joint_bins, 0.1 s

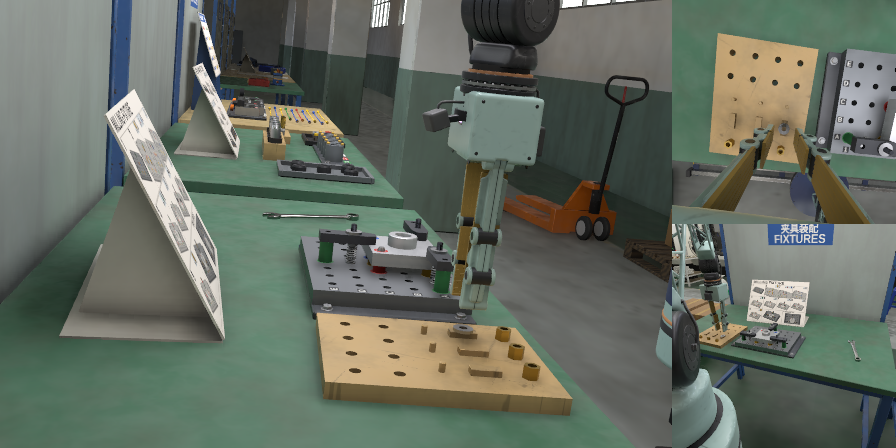R joints -31 42 109 -1 29 34, 653 378 80, -1 -1 -100, -3 -100 1, 40. Torso joints 161. Camera 944 1317 351, -12 -97 -22, -99 10 10

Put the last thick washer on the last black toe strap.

128 128 128 128 128 128 58 128
